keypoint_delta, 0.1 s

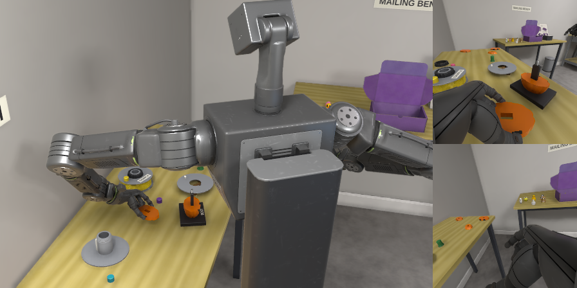R 348 840 1465, -74 64 21, 27 0 96, 44, tips 12 0 104, 13 78 105, 5 36 62, -9 34 55, -18 33 50. L -215 940 1316, 63 76 -18, -27 0 -96, 35, tips 13 -9 105, 13 -78 106, 5 -37 54, -8 -35 49, -18 -33 44. Base. Camera 1000, 1 46 89, 100 -2 0

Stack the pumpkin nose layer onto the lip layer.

R500500500499500496501500505t500500500i500500500m500500500l501500500 L504481492525498566491497540t500491499i500509501m500499499r500499498l500499499 B500500500
